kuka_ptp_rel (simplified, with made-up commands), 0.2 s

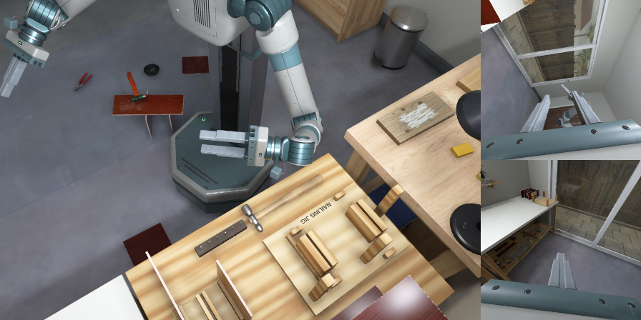R joints 46 38 -35 129 25 -96 -132, 680 -245 1125, 82 1 -58, 1 -100 -1, 0. L joints -5 26 39 125 -68 79 -136, 452 323 1131, 54 -84 -1, 0 0 100, 57. Torso joints 784. Base. Camera 868 734 1987, -43 -30 -85, -61 79 3

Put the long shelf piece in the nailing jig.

R: PTP_REL {A1 -0.04, A2 0.05, A3 0.04, A4 0.01, A5 0.04, A6 0.06, A7 0.00}
L: PTP_REL {A1 0.00, A2 0.00, A3 -0.02, A4 0.07, A5 -0.04, A6 -0.03, A7 0.05}
SET_base({forward -8.0, left 3.2, turn_left -3.92})
